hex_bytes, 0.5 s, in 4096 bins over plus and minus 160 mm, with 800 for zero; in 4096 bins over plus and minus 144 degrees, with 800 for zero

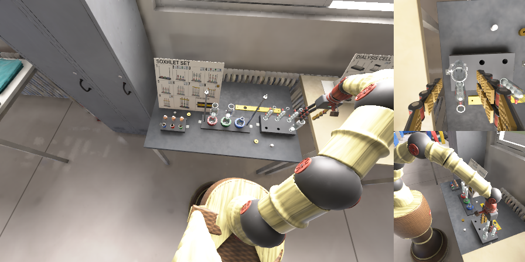R 664 792 453, -1 100 0, -99 -1 10, 66. Base. Camera 1737, 0 91 42, 100 0 0

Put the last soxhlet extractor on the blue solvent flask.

8017EA84B8008008007FE800800800
